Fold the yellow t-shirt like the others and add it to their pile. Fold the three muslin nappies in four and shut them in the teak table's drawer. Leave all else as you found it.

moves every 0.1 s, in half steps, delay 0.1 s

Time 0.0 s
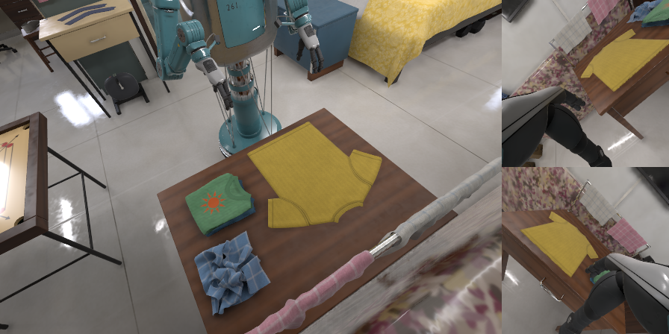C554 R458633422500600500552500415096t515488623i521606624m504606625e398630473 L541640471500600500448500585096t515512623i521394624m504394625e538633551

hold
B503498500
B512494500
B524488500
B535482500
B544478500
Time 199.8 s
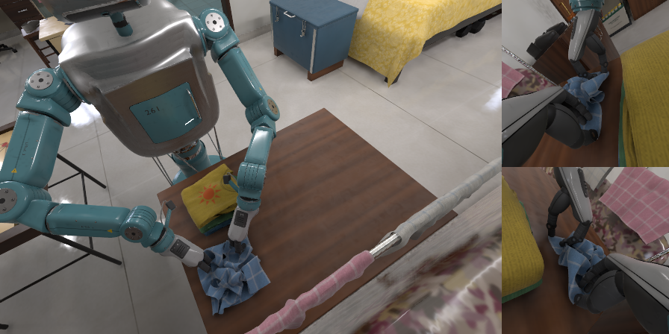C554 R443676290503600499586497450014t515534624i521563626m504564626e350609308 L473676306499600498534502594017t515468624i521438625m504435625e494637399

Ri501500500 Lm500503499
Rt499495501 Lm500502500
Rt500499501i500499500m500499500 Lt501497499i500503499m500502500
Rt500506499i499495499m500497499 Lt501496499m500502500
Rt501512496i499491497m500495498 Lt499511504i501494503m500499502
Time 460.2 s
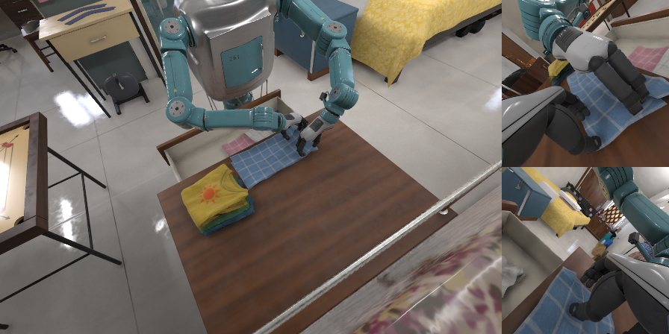C554 R522675409517598511584480551043t515518624i521575625m504576625e426631401 L534676390498600499585502552043t515482624i521425625m504425625e560617469

hold
Rt500501501
R500502500
Lt500495500i500502500m500501500
Lt501487498i500508499m500504499
L498506499t502478495i499513497m500507498
Lt501482496m500507499
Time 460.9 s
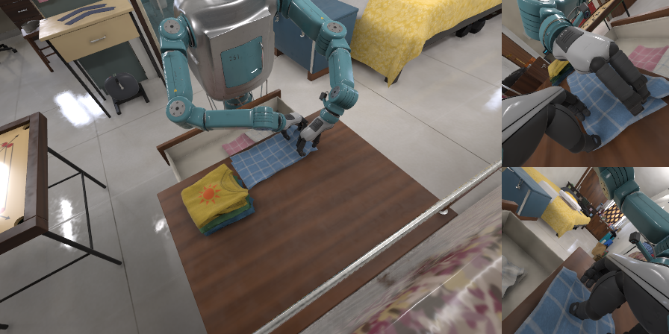C554 R522675409517598510584480551042t515518625i521575625m504576625e426631401 L534676390499600499585501552036t515478624i521428625m504426625e560617469

Lt500492498i500506499
L498502499t499501501i500500501
Lt500504502
Rt500500499 L497502498t499507502i500496501m500499501
L498502496t499510502i501495501
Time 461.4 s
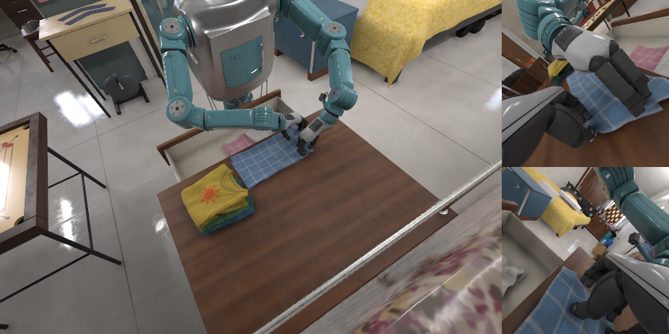C554 R522675409517598510584480551042t515519625i521575625m504576625e426631401 L533676389498600499585502552014t516464622i520437624m504433624e559617469

Rt500499499 L498502496t499510502i501495501m500499501
R500502500t500499500 L498502499t499507502i500499501m500501501
L498504499t500499500m500500501
L498504499t501489498i500506499m500503499
L497504498t502479494i500512497m500506498
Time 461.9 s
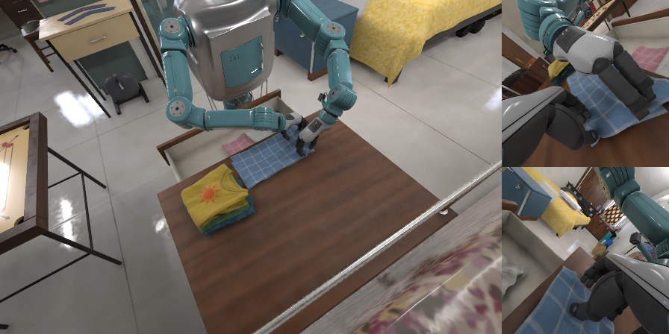C554 R522675409517598510584480551043t515518624i521575625m504576625e426631402 L532676389498600499585502552023t515471624i521433625m504432625e558617468

L495504497t502478492i499514495m500508497
Lt502484494i499511496m500507498
L497500498t501489496
Rt500499501 L497500498i500509497m500504499
L495500497t501488495i500510497m500504499
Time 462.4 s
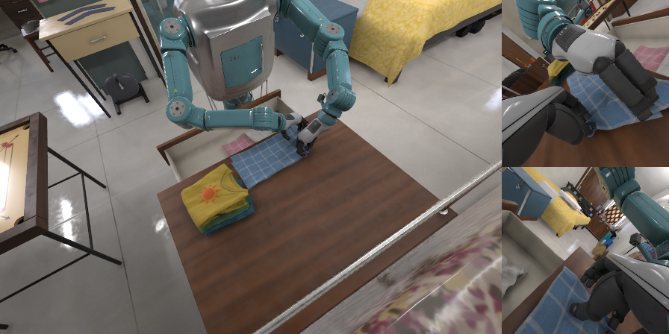C554 R522675409517598510584480551043t515518624i521575625m504576625e426631401 L531677388498600499585502552000t516455620i520441623m504439623e557617468

Lt501488495i500511497m500505499
L497502498t501487495i500512496
L497502498m500505499
Rt501499500 L497502498t501486494i499513496
Li499513495m500505498
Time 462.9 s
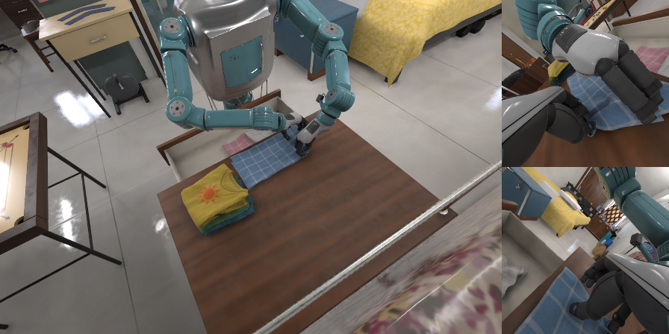C554 R522675409517598510584480551042t515518625i521575625m504576625e426631401 L530676388498600499585502552000t517455621i522441624m504441623e556617467

L498502499t501485493i499514495m501505498
Lm501505498
hold
Lt501484493
Lm500506498
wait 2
R501504498499510502500t500496500i500502500m500502500
R504504498498520503500t500495500
R507504497497524508500
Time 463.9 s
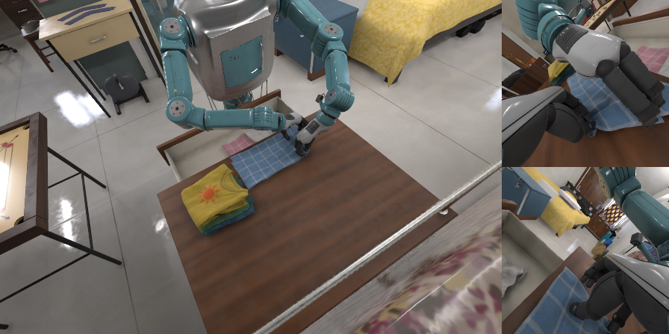C554 R522675409517598509585481549043t515518624i521576625m504576625e425631401 L530676387498600499585502552000t517455621i522442625m504442624e556617467

R508506498496524509500t501495500
R508506498494522513500e510482492
R506508499494518515500
R506510499496512517500
R503510499496506517500
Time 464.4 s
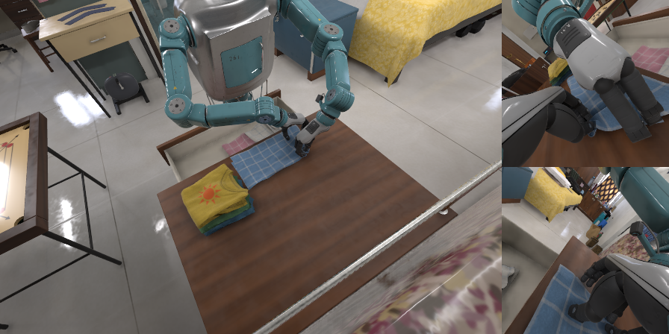C554 R524675408508600502594492532048t515515624i521577625m504578625e427628400 L530676387498600499585502552000t517455621i522442625m504442624e556617467

R502508501495502514500
R500508500497500508500t501499500
R500506500
Rt500502500i500501500 Li499515494
Rt499503500i500499500m500498500
R498506499t500506500i500497500
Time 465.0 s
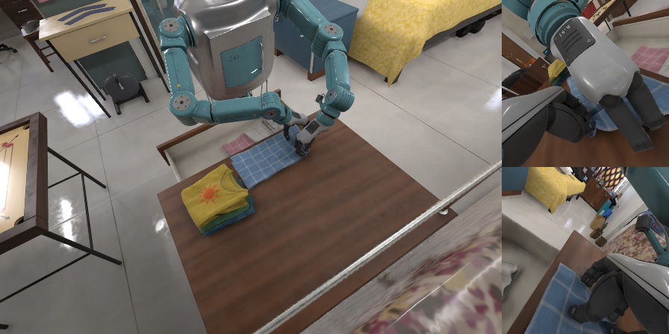C554 R524676408499600500596501529049t516514624i521577625m504578625e431626400 L530676387498600499585502552000t517455621i522442625m504442624e556617467

Rt501516498i500490499m500495499
R496506499t502525495i499483497m500492498
Rt501521495i499485497m500491498
Rt500509498i500493499
R497502498t499500501m500496501
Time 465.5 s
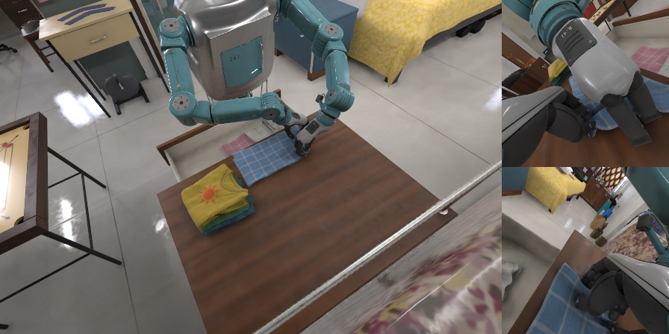C554 R524677408499600500596501529014t517537621i520562623m504569624e431626400 L530676387498600499585502552000t518455621i522442625m504442624e556617467

Rt499494502i500503501m500500501
R495502497t499490503i500507502m500503501
Rt499487503i500509502m500504501
R494502498t499491502i501507502m500502501
Rt500492502i501505502
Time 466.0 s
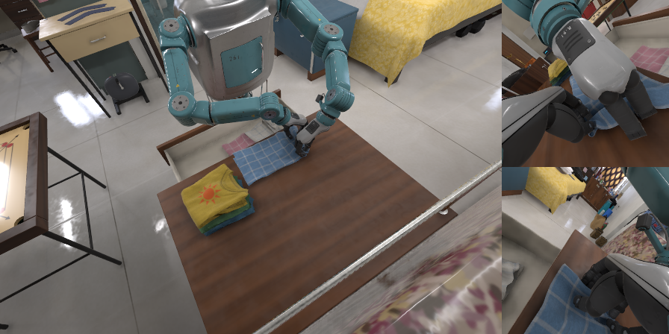C554 R523676407499600500596501529022t515530623i521565624m504569624e430626400 L530676388498600499585502552000t518455621i522442625m504442624e556617467

R494504498t500498501i500501501m500498500
Rt500505499i500499500m500499500
R496506499t501513497i500494498m500497499
R496506499t501517496i500491498m500496499
R497506498t501511497
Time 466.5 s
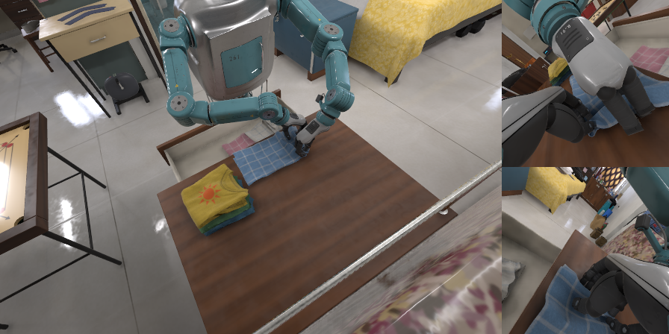C554 R522676407499600500596501529022t515530623i521567625m504568625e429626399 L530676387498600499585502552000t518455621i522442625m504442624e556617467

Rt500504499i500498500
R498502499t500498501
Rt500495502i500502501m500501501
Rt500495502i500503501
Rt499496502
